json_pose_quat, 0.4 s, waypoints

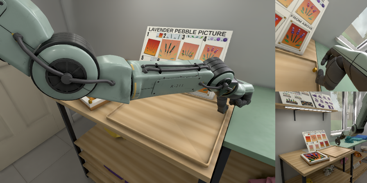R 613 -500 35, 19 -13 -97, 80 -56 23, 7, tips 22 37 129, 24 75 131, 8 52 89, -13 48 79. Base. Camera 50 -395 416, 77 37 -52, 40 -91 -6
{"arm": {"position": [0.613, -0.500, 0.035], "rotation": [0.101, 0.882, 0.457, 0.055], "gripper": 0.007, "thumb": [0.022, 0.037, 0.129], "index": [0.024, 0.075, 0.131], "middle": [0.008, 0.052, 0.089], "ring": [-0.013, 0.048, 0.079]}, "base": [0.000, 0.000, 0.000]}

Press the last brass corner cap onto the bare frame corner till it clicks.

{"arm": {"position": [0.615, -0.498, 0.034], "rotation": [0.101, 0.882, 0.457, 0.054], "middle": [0.008, 0.052, 0.090], "ring": [-0.013, 0.049, 0.079]}}
